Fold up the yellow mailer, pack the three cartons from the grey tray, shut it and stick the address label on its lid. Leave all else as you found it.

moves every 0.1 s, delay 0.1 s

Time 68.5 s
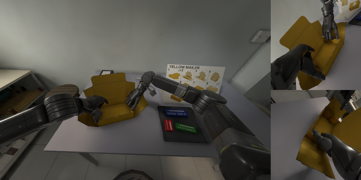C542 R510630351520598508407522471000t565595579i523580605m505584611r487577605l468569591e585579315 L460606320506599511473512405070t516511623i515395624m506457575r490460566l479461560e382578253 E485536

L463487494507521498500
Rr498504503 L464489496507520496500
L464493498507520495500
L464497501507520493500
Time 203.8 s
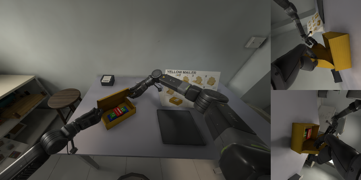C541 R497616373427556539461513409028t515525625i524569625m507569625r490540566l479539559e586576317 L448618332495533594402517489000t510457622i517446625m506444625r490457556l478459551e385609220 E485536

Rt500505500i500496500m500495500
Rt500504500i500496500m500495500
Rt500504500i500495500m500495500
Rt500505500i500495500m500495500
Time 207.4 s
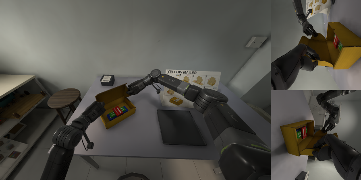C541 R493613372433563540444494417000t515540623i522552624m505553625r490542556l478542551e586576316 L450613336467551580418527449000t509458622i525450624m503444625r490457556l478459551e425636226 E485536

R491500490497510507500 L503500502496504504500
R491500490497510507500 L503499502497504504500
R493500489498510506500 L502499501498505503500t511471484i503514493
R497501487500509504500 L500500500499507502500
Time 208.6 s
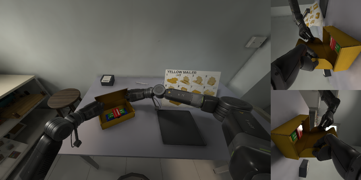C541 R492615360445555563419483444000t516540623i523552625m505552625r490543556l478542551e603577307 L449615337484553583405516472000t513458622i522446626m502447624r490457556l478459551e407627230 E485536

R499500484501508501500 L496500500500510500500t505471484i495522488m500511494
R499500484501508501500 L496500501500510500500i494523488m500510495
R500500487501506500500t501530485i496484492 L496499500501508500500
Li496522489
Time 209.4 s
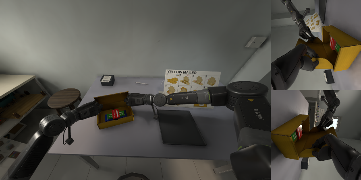C541 R494615354455553571411483457000t516539624i528551624m506551625r490543556l478542551e604560309 L447615338497552586402516487000t514458622i523445626m506446624r490457556l478459551e398621229 E485536

hold
R499502497502499500500 L502501498501501500500m500510494
R500505494506499501500t501531484i492486493m498486491 L503503496505501501500
R501508492509500502500 L504507493508500502500
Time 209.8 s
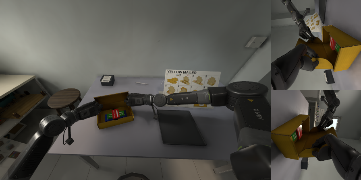C541 R494615354454552572412483457000t516539624i527551624m507551625r490543556l478542551e604560309 L447615338497551586402516487000t514458622i523445626m506447624r490457556l478459551e398621229 E485536

R501509491511500503500 L504508491510500503500m499508496
R501510491512499503500i494484491m499485490 L504510491511500504500
R502512491513499503500 L504511491513501504500
R501512491513499503500 L504512492513501504500
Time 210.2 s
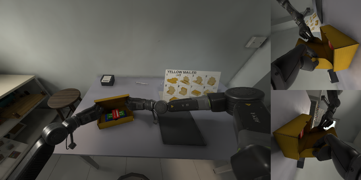C541 R494618351453540578412485455000t515540623i523552624m506552625r490543556l478542551e606566308 L448618336495539592402513489000t514458622i523445626m507446624r490457556l478459551e399623223 E485536

R501512492513499503500 L503512493512500504500
R500509494510499503500 L502509495509500503500
hold
L501501498
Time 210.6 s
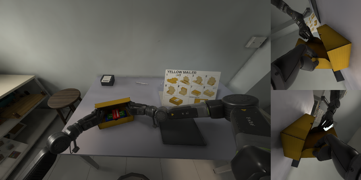C541 R495622349451527583413488453000t514540623i521553624m506552625r490543556l478542551e607573306 L448622334493525597401511490000t514457622i523445626m507446624r490457556l478459551e399624216 E485536

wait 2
Rt502521491i499487495m499489494
Rt500506498i500496499m500497499
Rt500499500i500501500m500501500
Rt500499500
Rt500499499i499502499m500502499
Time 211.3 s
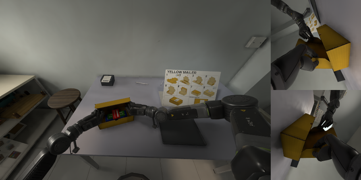C541 R495622349451526583413488452000t514538624i522554625m506553625r490543556l478542551e607574306 L448622334493525597401511491000t514457622i523445626m507446624r490457556l478459551e399623215 E485536

Rt501499500i500503500m500503500
R500500500t501495499i500507500m500509500r500499502l500499501
Rt502490500i501511501m500512500l500498504
Rt502489500i501509501m500510500r500498506l501497504
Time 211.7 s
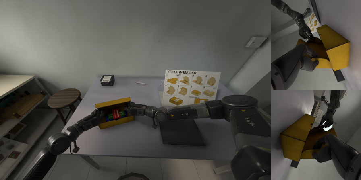C541 R495622349451526583413488452011t513533624i522558624m506559625r490542557l478541551e607574306 L448622334493525597401511491000t514457622i523446626m507446625r490457556l478459551e399623215 E485536

Rt503492501i502506501r500499504l501499505
Rt502496500
Rt502499500r500500502l500500503
Rt502501500r500500502 L501499500
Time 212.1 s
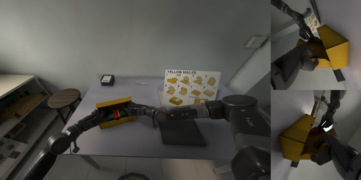C541 R495622349451526583413488452030t515522624i524566625m506567625r490541562l479539557e607574306 L448622333494525597401511491000t513457622i523446625m507445625r490457556l478459551e399623215 E485536

Rt501502500r500500502l500500502
Rt501504500r500500502
Rt501505500r500500502
R502501495499500499500t501506500
R508509480496499498500r500500501
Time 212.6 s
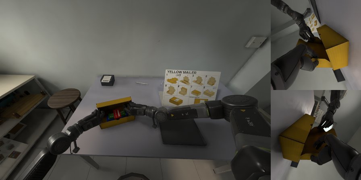C541 R495622349451526583413488452029t515522624i524566625m506567625r490541565l478539559e607574306 L448622333494525597401511491000t513457622i523446625m507445625r490457556l478459551e399623215 E485536

R514514465491499499500t501500500i500506500m500505500e515499488
R515507463489501503500t500498500e516499486
R512494471488504508500e515498487
R508482481488506511500t499498500 Lt506471484m498511494
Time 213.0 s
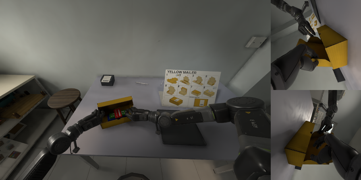C541 R499626339451534580413484453031t516524625i524570625m506570625r490541565l478539559e611573302 L449622334494525597401511491000t512457622i522447625m507445625r490457556l478459551e399623215 E485536

R506477485487508513500
R505473488488509514500t499499500
R504473488488510514500 Lm500513493
R503474488488509514500
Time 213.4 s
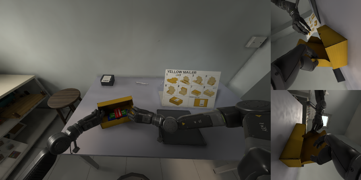C541 R502619333453539579413464466034t515522625i524572625m506571625r490541565l478539559e616573298 L449622333494525597401511491000t512457622i522447625m505445625r490457556l478459551e399623215 E485536

R502476489488509514500
R498478490488509514500 Lm498509496
R494480492488510514500
R488483493488511514500e485507514
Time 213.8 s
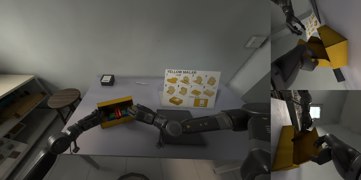C541 R503610329454543578418445483035t515522625i524572625m506571625r490541565l478539559e618573295 L449621334494525597401511491000t513457622i523447625m509445625r490457556l478459551e399623216 E485536

R485486495488511514500
R482489496489511513500 Lt507471484m498510495
R480491497489511513500
R478492497488511513500
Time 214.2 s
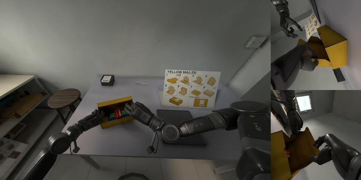C541 R498605327457548577429430504035t515522625i524572625m506571625r490541565l478539559e612577301 L449622334494525597401511491000t512457622i523447625m508445625r490457556l478459551e399623216 E485536

R478492498488511513500
R478492498488511513500e461520519
R478491498489511513500
R478491497488511513500
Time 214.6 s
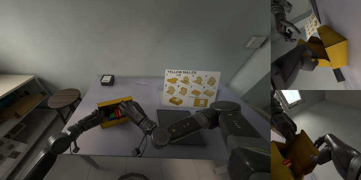C541 R490602326459553574444421525035t515522625i524572625m506571625r490541565l478539559e599585308 L449622334494525597401511491000t512457622i523447625m508445625r490457556l478459551e399623216 E485536

R478491497488511513500
R479492497488511513500
R479492498489511513500
R479492498488512513500e455519503
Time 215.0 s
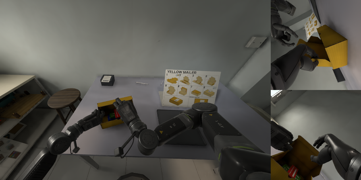C541 R482599325460558571462419545035t515522625i524572625m506571625r490541565l478539559e583593312 L449622333494525597401511491000t512457622i523447625m508445625r490457556l478459551e399623215 E485536

R480492497489511512500e457516502
R487494498493507508500
Lt508470483m498511494
hold
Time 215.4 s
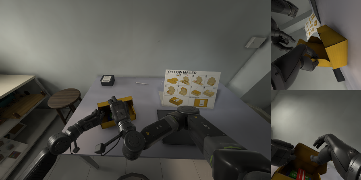C541 R475597324460562568481422560035t515522625i524572625m506571625r490541565l478539559e568599312 L449622334494525597401511491000t512457622i523447625m508445625r490457556l478459551e399623216 E485536

hold
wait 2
R501499499
R501498498
hold
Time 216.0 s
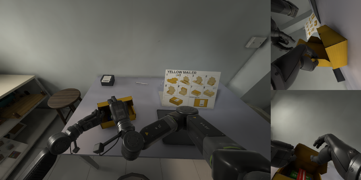C541 R475597324460562568481422560035t515522625i524572625m506571625r490541565l478539559e568600312 L449622334494525597401511491000t512457622i522447625m507445625r490457556l478459551e399623216 E485536

R501498499
R501499500
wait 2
R502502509499499500500t500506500i500495500m500496500
R503504518498498499500i500489500m500490500
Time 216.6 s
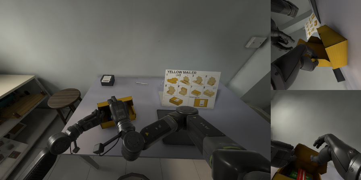C541 R475597324460562568481422560035t515522625i524572625m506571625r490541565l478539559e568600312 L449622334494525597401511491000t513457622i522447625m507445625r490457556l478459551e399623216 E485536

R504506526498498499500t500506500i500495500m500494500
R503505524498498500500t500505500i500494500m500495500e518490502
R503503516499498500500t500502500i500499500m501500500
Rt501508498i499494499m500496499 Lt509470483m499512494
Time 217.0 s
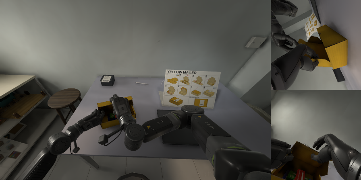C541 R475599331460564566479424561021t515529625i524564625m506564625r490541565l478539559e574597313 L449622334494525597401511491000t512457622i522447625m507445625r490457556l478459551e399623215 E485536

Rt500502500i500498500m500498500
Rt500507498i500496499m500497499
Rt501516495i499492498m500493498r500500498l501500498 Lt509470483m497510495
Rt500502500i500496500m500496500r500500501l501500501
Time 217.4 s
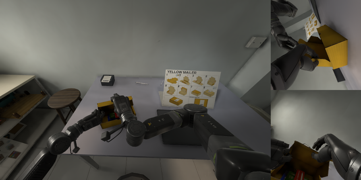C541 R476599333459564565478424561012t515533624i524560625m506561625r490541565l478539559e576596313 L449622334494525597401511491000t513457622i523447625m509445625r490457556l478459551e399623216 E485536

Rt499494502i500498501
Rt500499501i500501500r500500501l500500501 Lm499512494
Rt502517494i499492497m499493497r500500498l500500498
Rt504532486i497486494m499486493r500500497
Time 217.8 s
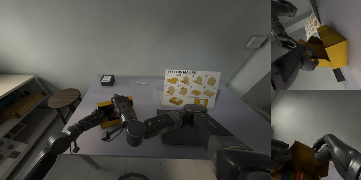C541 R476599333459564565478424561007t515535624i523556625m506557625r490541566l479539560e576596313 L449622334494525597401511491000t513457622i523447625m507445625r490457556l478459551e399623216 E485536

Rt504530484i497485493m499485492r500500497l501500497 Lm498510495
Rt504528485i497485493r500500497
Ri498484493r500500497l501500498
R501500500m500485492r500500497l500500498
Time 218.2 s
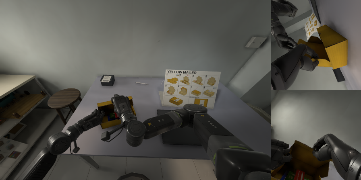C541 R476599333459564565478424561000t515542622i522554624m505555624r490541563l479539557e576596313 L449622334494525597401511491000t513457622i523447625m508445625r490457556l478459551e399623215 E485536

Rr500500497l500500498
Lt507477489i497516493m498508496
Rt503528485m500486493r500501497l500501498 Lt502492497i499505498m499503499
Lt500501500i501500500m500499500
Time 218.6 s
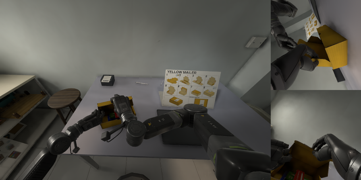C541 R476599333459563565478424561000t516541623i525553624m505555624r491540559l479539554e576596313 L449622334494525597401511491000t513457622i522447625m507445625r490457556l478459551e399623215 E485536

Lt501501500i501499500m501499500
Rm504485491r499501498l500501498 Lt501502500i500498500m501498500
Lt501502500i500498500m500498500
Lt500506500i500493499m500494499r500501501l500501501
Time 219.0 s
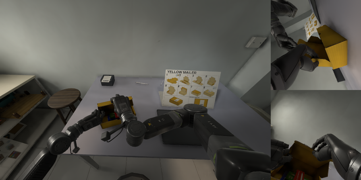C541 R476599333459563565478423561000t516541623i525553624m501555624r490541557l479541552e576596313 L449622334494525597401511491001t513460622i522444626m508443625r490457556l478459551e399623216 E485536

Lt501512502i501490500m499491500r500500503l501502503
Li501491500r500501504l501502505
R500500500 Lr500503504
Lt501503501r500502506
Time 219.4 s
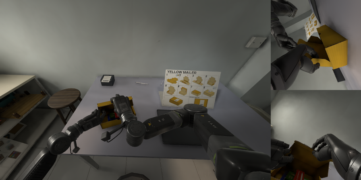C541 R476599333459563565478423561000t516541623i525553624m501555624r490542556l478541551e576596313 L449622334494525597401511491020t514470624i523435625m507434625r490458559l479461554e399623216 E485536

Ri494485493m504484491r500501500 Lt501502500l500500502
hold
Lr500500502l500500502
Rt503529485i502486494m501486492
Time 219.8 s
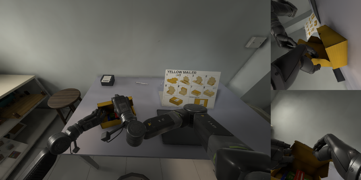C541 R476599333459563565478423561000t515541623i518554624m504554624r490542556l478541551e576596313 L449622334494525597401511491024t515473624i523434625m507433625r490460564l478461557e399623216 E485536

Lm499500500l501500502
L502501497499500500500
Rt502528485i501485493m500487493 L508507482495499498500
L512513466490498496500t500503500i500497500m500497500e517512470
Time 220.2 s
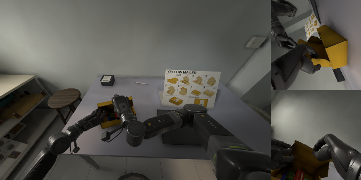C541 R476599333459564565478424561000t515541623i520554624m505554624r490543556l478541551e576596313 L449622333494525597401511491025t515473624i523434625m506433625r490460566l479461559e399623215 E485536

L505509464486498493500t500509500i500491500m500492500
Rt500529485m498489494 L491499473484498491500t500514500i500486500m500486500
L478489484483498490500t500517500i500483500m500483500
L472486489481499490500t500516500i500484500m500484500
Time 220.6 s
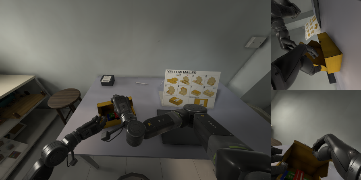C541 R476599333459564565479424561000t517541623i524553624m508554624r490543556l478541551e575596313 L450625322494540591402517486040t515481624i523425626m506425626r490460566l479461559e402625206 E485536

L470484492481499490500t500511500e475479505
L471483495482499490500
L474483504481499491500
L479482516481499493500
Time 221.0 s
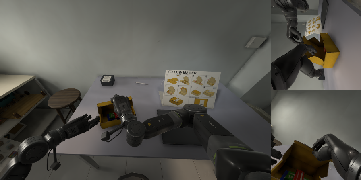C541 R476599333459564565479424561000t517541623i524553624m506554624r490543556l478541551e576596313 L440621318500561579405526480071t515496624i524410626m506410626r490460566l479461559e393618207 E485536

L485481533480499496500
L489480545479498499500
L492479553479498500500
L494479554479499500500
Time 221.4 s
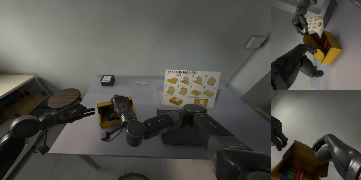C541 R476599333459564565478424561000t517541623i524553624m506554624r490543556l478541551e576596313 L433615327503579561408526472072t515497624i523410626m506410626r490460566l479461559e388612226 E485536

L499482552479499500500
L507486549480499501500
L522496545481499503500
L535504540483500505500
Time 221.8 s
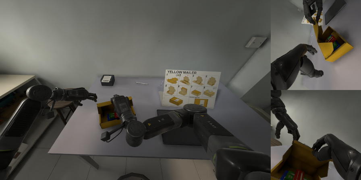C541 R476599333459564565479424561000t517541623i524553624m506554624r490543556l478541551e576596313 L432610346503593537408517464072t515497624i523410626m506410626r490460566l479461559e393601255 E485536

Rt499529485 L545511537483501506500
L548513536484501506500
L546514534485500505500
L543514531486500505500
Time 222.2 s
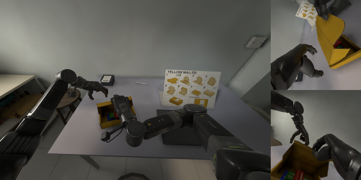C541 R476599333459564565479424561000t517541623i524553624m506554624r490543556l478541551e576596313 L446613359498599514407503463072t515497624i523410626m506410626r490460566l479461559e409591276 E485536

L534522523489500504500
L525535515493501503500
L513542504497500502500
L507538496
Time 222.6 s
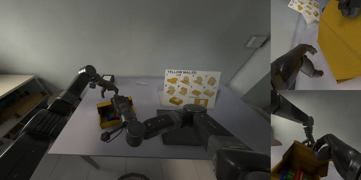C541 R476599333459564565479424561000t517541623i524553624m506554624r490543556l478541551e575596312 L459622368492600497407492464072t515497624i523410626m506410626r490460566l479461559e428581288 E485536

L503524492
L501511494
hold
L500500499
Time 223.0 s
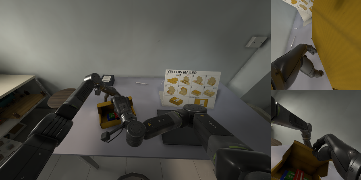C541 R476599333459564565479424561000t517541623i524553624m506554624r490543556l478541551e576596312 L461632367491600497407491464072t515497624i523410626m506410626r490460566l479461559e430586287 E485536

hold
Rt498529484
Li501500500
hold
L500498498
hold
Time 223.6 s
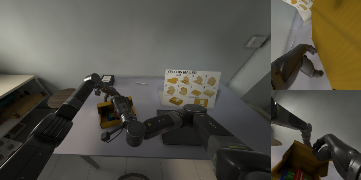C541 R476599333459564565479424561000t516541623i524553624m506554624r490543556l478541551e575596312 L461633367492600497407491464072t515497624i524410626m506410626r490460566l479461559e430586287 E485536

Li501499499
hold
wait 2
R500501499507500502500
R500503498514500505500 Li501500501
